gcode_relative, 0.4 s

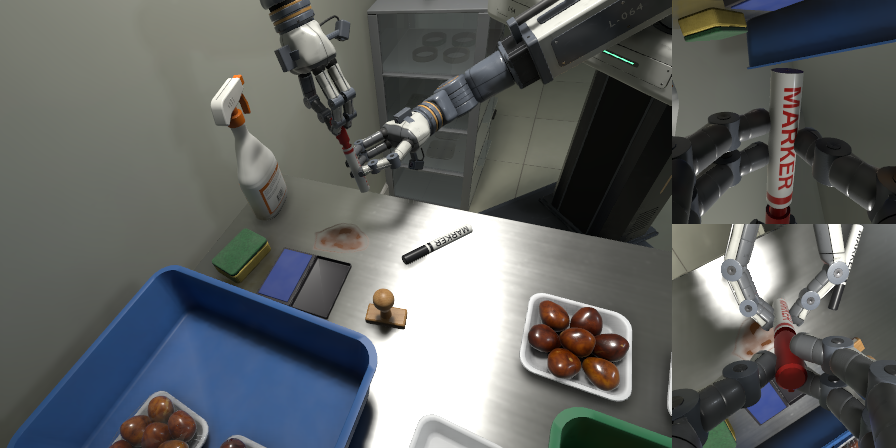R 655 83 210, -11 32 -94, -38 86 34, 6, tips 0 -11 144, 12 12 146, -12 11 146. L 635 107 124, 95 32 -6, -30 92 27, 12, tips 0 14 143, 12 -15 145, -12 -15 145. Camera 765 595 545, -9 -67 -74, -93 32 -18

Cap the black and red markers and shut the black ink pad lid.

T1 G91 G1 X-1.2 Y2.0 Z-9.1 A0.0 B0.0 C0.0 S0.0
T2 G91 G1 X0.0 Y0.0 Z0.0 A0.0 B0.0 C0.0 S0.0
